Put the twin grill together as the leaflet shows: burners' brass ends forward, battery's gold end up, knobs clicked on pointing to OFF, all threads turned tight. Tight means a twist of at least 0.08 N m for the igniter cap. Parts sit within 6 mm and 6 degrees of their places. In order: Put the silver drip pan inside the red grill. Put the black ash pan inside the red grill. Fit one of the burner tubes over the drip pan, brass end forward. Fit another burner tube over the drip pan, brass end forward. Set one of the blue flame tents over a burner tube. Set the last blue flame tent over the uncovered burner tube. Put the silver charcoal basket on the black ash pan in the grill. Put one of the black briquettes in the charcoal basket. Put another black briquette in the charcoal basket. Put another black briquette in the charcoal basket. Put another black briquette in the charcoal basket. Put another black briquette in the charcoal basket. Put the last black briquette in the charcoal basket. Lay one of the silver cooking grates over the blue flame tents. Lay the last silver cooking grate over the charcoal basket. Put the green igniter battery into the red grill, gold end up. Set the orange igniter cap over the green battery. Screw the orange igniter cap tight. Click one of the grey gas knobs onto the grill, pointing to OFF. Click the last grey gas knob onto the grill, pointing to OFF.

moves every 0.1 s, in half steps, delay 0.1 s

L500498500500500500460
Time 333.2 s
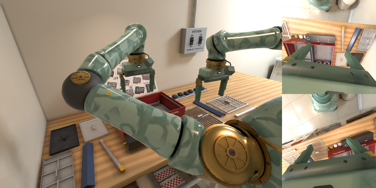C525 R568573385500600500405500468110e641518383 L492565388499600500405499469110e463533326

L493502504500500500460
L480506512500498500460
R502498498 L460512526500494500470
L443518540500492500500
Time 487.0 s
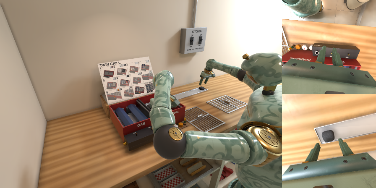C525 R644639577489597521412500453061e686593503 L520610396500600500405500469021e515576327

R499544504
R498530502
R500514500
R500504500502500500460
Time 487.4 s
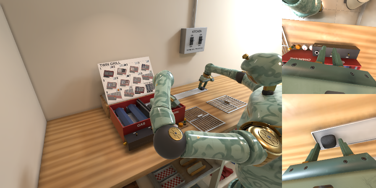C525 R644648578488597521412500452061e685596503 L520610396500600500405500469021e515576327

R502500500502500500460
R502500500500500500460
R500498500500500500490
R500498498500500500490
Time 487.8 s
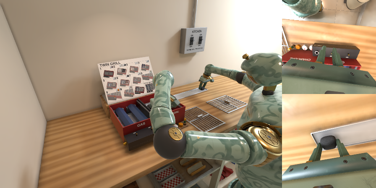C525 R644648579489597521412500452046e685596503 L520610396500600500405500469021e515576327

R500498498500500500490
hold
hold
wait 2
R500482500
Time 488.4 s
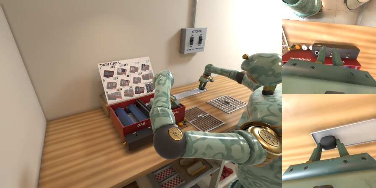C525 R644648579489597521412500452046e686596503 L520610396500600500405500469021e515576327

R500460500
R502438498
R502424498
R500414498500498500500
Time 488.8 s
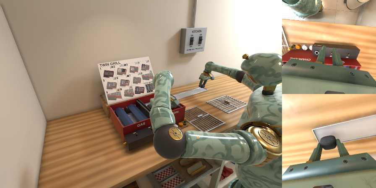C525 R644638579489597522412500452046e685591503 L520610396500600500405500469021e515576327

R494408491
R476406470498490500500e495456495
R457414448498482500500
R438442427500474500500
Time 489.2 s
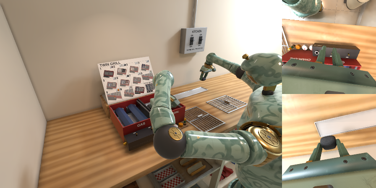C525 R640618574487597521415500447046e684583503 L520610396500600500405500469021e515576327

R425472411500468500500
R419492404498466500500
R417498401498464500500
R417500401498464500500
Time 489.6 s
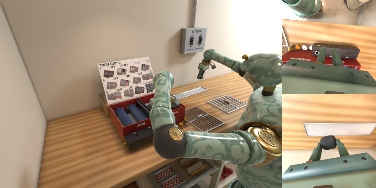C525 R621612552482597518432501427046e687583502 L520610396500600500405500469021e515576327

R417502401498464500500
R417502401498464498500
R417502401498464498500
R417502401498464500500
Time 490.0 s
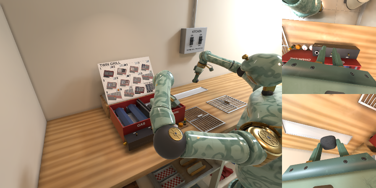C525 R606612534479597513451501413046e681582503 L520610396500600500405500469021e515576327

R417502401498464500500e451486500
R417500401498464500500e440484498
R419498400498466500500
R419502402498466500500
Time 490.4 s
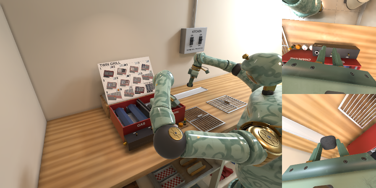C525 R587612512477597506476501403046e668579502 L520610396500600500405500469021e515576327

R419500404500466502500
R419498402500466502500
R421498402498464500500
R421500404498464500500
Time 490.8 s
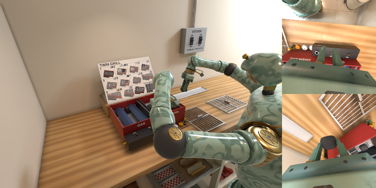C525 R570612490476597500503500400046e650578499 L520610396500600500405500469021e515576327

R421500404500466502500
R421498404500466502500
R422498406500468502500
R430498414500470502500
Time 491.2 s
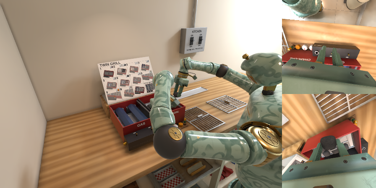C525 R552613469478597493529500404046e630578489 L520610396500600500405500469021e515576327

R443500432500476502500
R462500455498484502500
R480498473500490502500
R491498487
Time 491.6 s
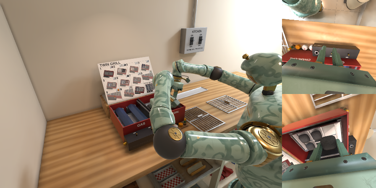C525 R541613455479597489545500411046e620578481 L520610396500600500405500469021e515576327

R497498496
R500498498
hold
hold
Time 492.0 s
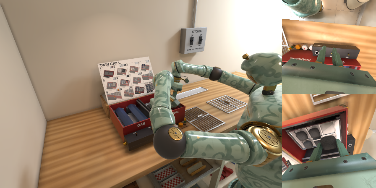C525 R540613454478597490545500411046e619578480 L520610396500600500405500469021e515576327

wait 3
R500512500
R500528500
R500540498
R500548500500498500500
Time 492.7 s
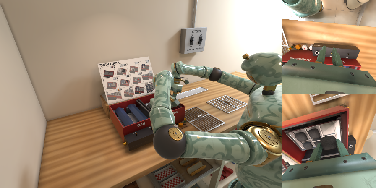C525 R540617454478597490545500411046e619582481 L520610396500600500405500469021e515576327

R500556500
R502562500
R502552500
R502540500
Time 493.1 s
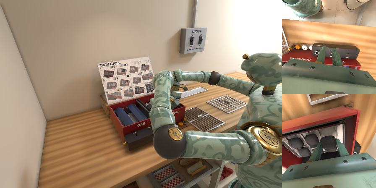C525 R540630454479597489546500411046e620589483 L520610396500600500405500469021e515576327

R502528498
R500520498
R500510500
hold
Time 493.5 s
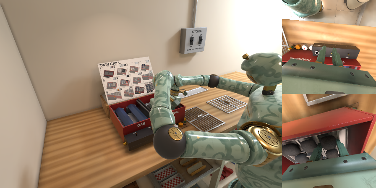C525 R540636454479597489546500411046e620593483 L520610396500600500405500469021e515576327

R502500500
hold
hold
R502500500500500498510
R502500500500500498508
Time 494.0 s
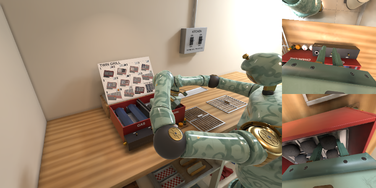C525 R540636454479597489546500411052e620593483 L520610396500600500405500469021e515576327

hold
hold
R502488498 L509500502500504500519
R500470500 L524504505500510500500
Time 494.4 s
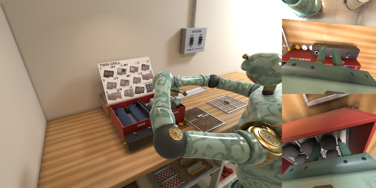C525 R540635454479597489546500411054e620592483 L520610396500600500405500470038e515576327

R500446500 L545512511500520500500
R502422500 L567518519500530500500
R507404503 L586522530500538500500
R516396507 L599526537500544500500
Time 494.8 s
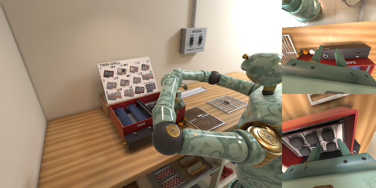C525 R541616455479597489546500411054e620582481 L536615402499600500400499495040e514576334

R543410520502500498500 L603528544500548500500
R580444541505500493500 L602528549502548498500e503522593
R603474557504500491500 L601528557502548498500
R613492563504500489500 L597528564502548498500
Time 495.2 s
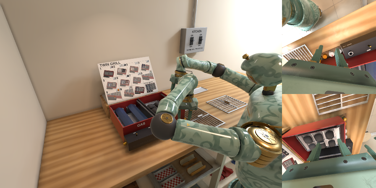C525 R555606463482598492546501411054e631573488 L556621412499600500404499527040e515580355

R617498562504500487500 L592528569502548498500
R617500562504500487500 L588528572502546500500e543534614
R617502562504500489500 L583526579502546500500e553540612
R619502562504500489500 L579526586502546498500e561540602
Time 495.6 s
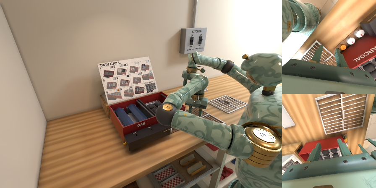C525 R580605477489599495546501411054e653572498 L575627429500600500420500560040e525586380

R617502562505500487500 L573526587502544498500e568542592
R616502560505500487500 L569524590502542500500e577544587
R605508554504500489500 L562522585504538499500
R587514546502500491500 L552520573504532499500
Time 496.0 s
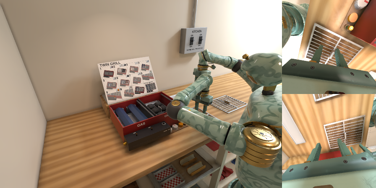C525 R605606491496600499546501411054e675573501 L590632448500600499443501582040e541594399

R559522531502500491500 L536516556502524500500
R527524513 L522510536502516502500
R509520502 L512504520502508502500
L504500507502504500500
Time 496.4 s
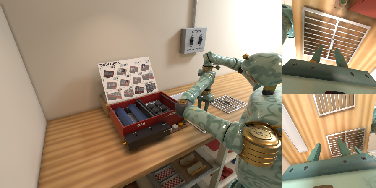C525 R613611495500600500546500411054e682576501 L596635457500600499455501589040e550597405

hold
L500500500
hold
hold
hold
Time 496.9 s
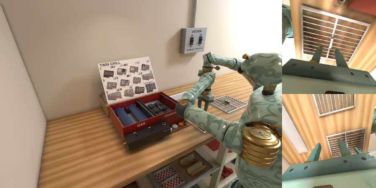C525 R613611495500600500546500411054e682576501 L596635457500600500455500589040e550598405

L496514503
L491532506e500536498
L491546506
L495554505
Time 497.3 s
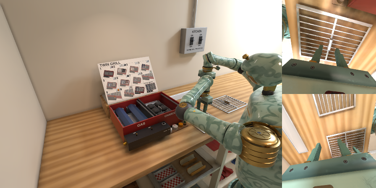C525 R613611495500600500546500411054e682576501 L594642459500600500455500589040e550604405

L498546502
L500530498
L500516498
L500506500502500500460
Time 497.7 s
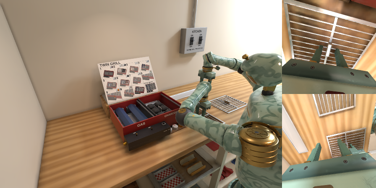C525 R613611495500600500546500411054e682576501 L594649459500600500455500589040e550610404

hold
hold
hold
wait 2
L500482498
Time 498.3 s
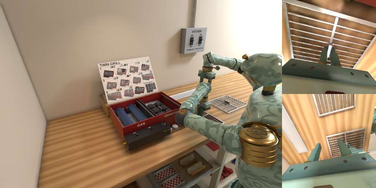C525 R613611495500600500546500411054e682576501 L594649459500600501455500589011e550611404

L500462498
L502436498e500450508
L504414497e502438508
L502408500
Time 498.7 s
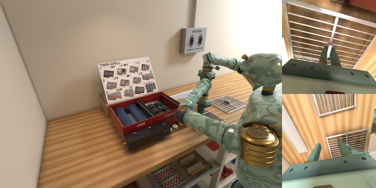C525 R613611495500600500546500411054e682576501 L594640459500600500455500589011e550601405

L500410500
L498408498500500502500
L493404493
L470404482500496500500
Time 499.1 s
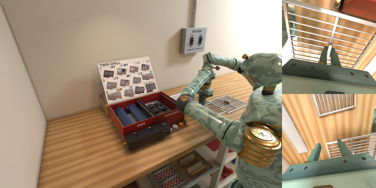C525 R613611495500600500546500411054e682576501 L593618458500600500455500589011e550584404

L443412471500490500500e463438460
L416438458502486500500e442454444
L400470451502484500500e426468427
L391486447500482500500
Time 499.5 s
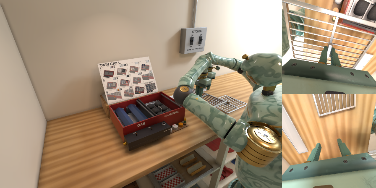C525 R613611495500600500546500411054e682576501 L576605450500600501447499585011e538574393

L389492445498482500500
L391494445498482502500
L390496443500482502500
L391496445500482500500e454496413
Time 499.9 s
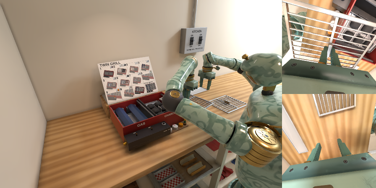C525 R613611495500600500546500411054e682576501 L552605437500600501436499577011e525573375

L396496448500484500500e464500424
L414504456500486500500
L436514466500488500500
L463520481
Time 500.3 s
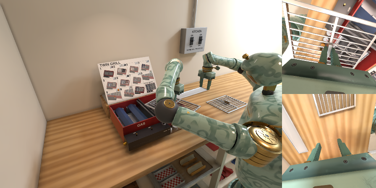C525 R613611495500600500546500411054e682576501 L534606428501600501429500570011e518576361

L486516493
L499506496
hold
hold
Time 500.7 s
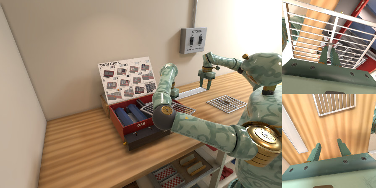C525 R613611495500600500546500411054e682576501 L531610427500600501428500569011e517578360

hold
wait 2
L504494499
hold
hold
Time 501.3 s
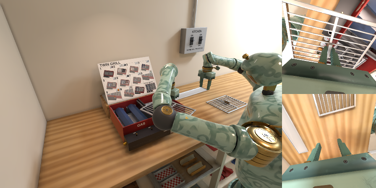C525 R613611495500600500546500411054e682576501 L531610427500600501428500569011e517578360

L502494500
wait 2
B500502499
B501510494
B501521488
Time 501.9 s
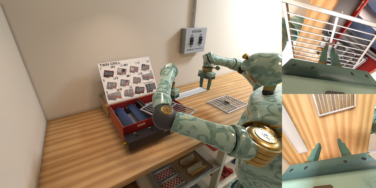C525 R612611494500600500544500410054e682576500 L530610427500600500429500570011e516578360

B502531482
B503540477
B504548473
B505555469
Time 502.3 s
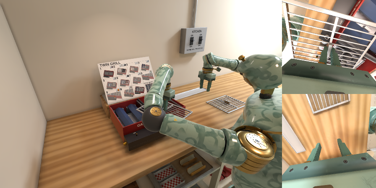C525 R609611485500600500539500408054e678576486 L522610423500600500433500574011e503578358

B506560465
B506564463
B506566463
B506564464
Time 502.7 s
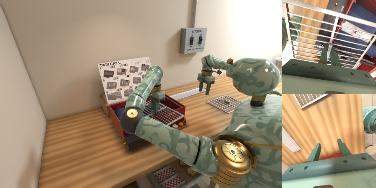C525 R600611469500600500527500404054e670576465 L506610419500600501443500582011e482578356

B506562465
B505558467
B504551470
B504544475
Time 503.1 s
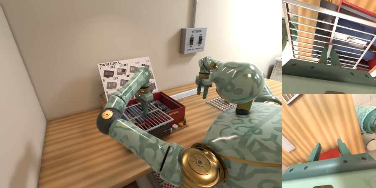C525 R592611459500600500518500402054e661576446 L495610417501600500450500587011e463578357

B503536480
B502526485
B501514492
hold
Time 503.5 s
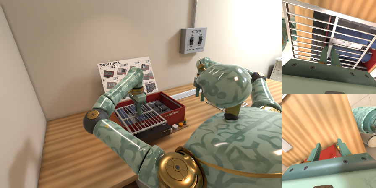C525 R588611454500600500514500401054e656576437 L489610417501600500455500589011e454578358

hold
hold
hold
hold
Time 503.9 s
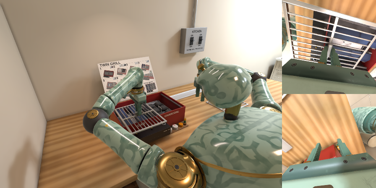C525 R588611454500600500514500401054e656576437 L489610417501600500455500589011e454578358

hold
hold
hold
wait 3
L493496514
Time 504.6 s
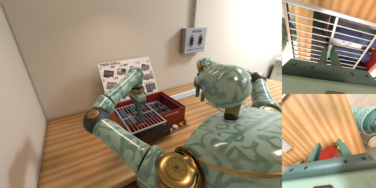C525 R588611454500600500514500401054e656576437 L489610417501600500455500589011e454578358

L484498534
L475504560502500500500
L467506578
L464506583502500500500
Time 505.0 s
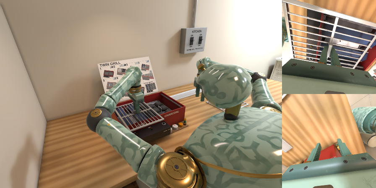C525 R588611454500600500514500401054e656576437 L485611427501600501455500589011e459580365

L466504576
L476502554
L486502531
L493506514502500500500
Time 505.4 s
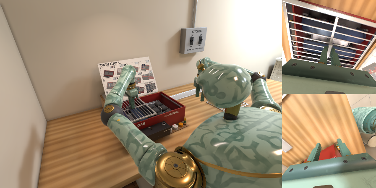C525 R588611454500600500514500401054e656576437 L478614441501600501455500589011e468583374

L498512502502500500500
L500516500
L502518498
L504514497e498522498
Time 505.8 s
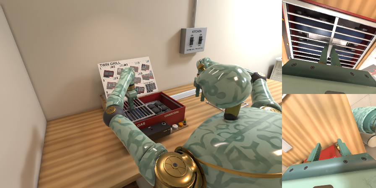C525 R588611454500600500514500401054e656576437 L477618443502600502455499589011e467586374

L502512498e500520502
Le500506500
hold
L502496498
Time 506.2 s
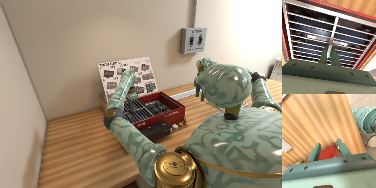C525 R588611454500600500514500401054e656576437 L477621443501600501455499589011e467589374

hold
hold
L502500498502500498516
hold
hold
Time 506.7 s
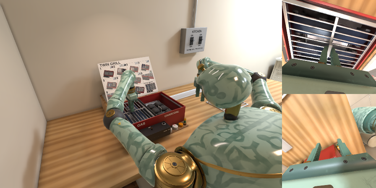C525 R588611454500600500514500401054e656576437 L477621443501600502455499589027e467589374

L500498500500500500500
R509502504500504500486 L500490500
R523506512500510500500 L502472498
R542510524500518500500 L500448490
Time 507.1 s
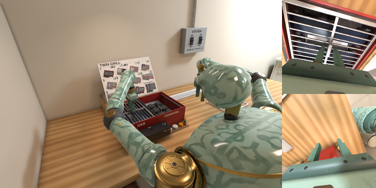C525 R590611455500600500511500401040e658577437 L477619443501600502455499589027e467587374

R560516537500528500500 L497426476
R579522547500536500500 L489432447
R593528557500542500500 L481460408e431458420
R596530560500544500500 L476484382498500500500e418476398
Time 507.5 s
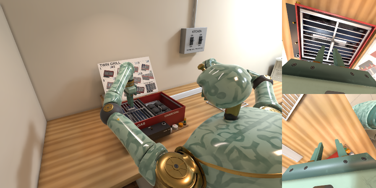C525 R607617467500600499484499401040e668582432 L475606431501600503455498589027e459577364

R598528560502544500500 L476496372496500501500
R600530561502544498500 L477500374e439486390
R601530563502546498500 L477500374e451484388
R599530564502546500500 L479504386
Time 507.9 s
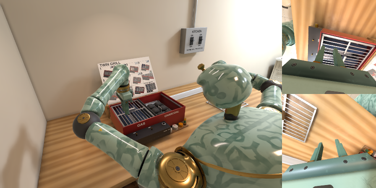C525 R626623479500600499455499411040e675587427 L471605407500600502455498589027e445574340

R599528564502546500500 L483514407496500499500
R599530564502544498500 L489520437
R599530564502544498500 L496522468
R592526559502542498500 L498518490498500500500
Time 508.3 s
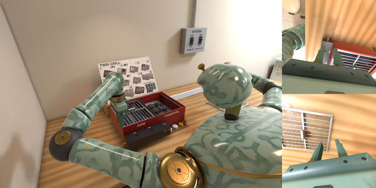C525 R651630495500600498425499434040e674589428 L468609389501600501455499589027e441577327

R580524551502536500500 L500508498
R559516539504528499500
R538508525504518497500
R519504514502510498500 L500500498
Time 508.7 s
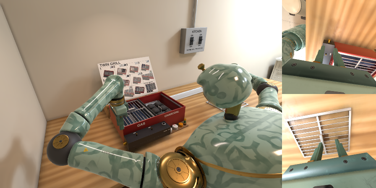C525 R664634503499600499413499452040e669590432 L468610389500600501455500589027e440578326

hold
R500498502
hold
hold
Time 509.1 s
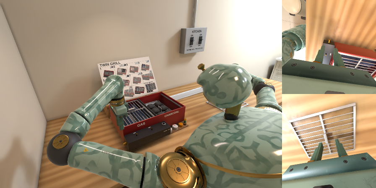C525 R665635504500600499411500454040e668590433 L468610389500600500455500589027e440578326

hold
hold
R498500500 L498500498
hold
hold
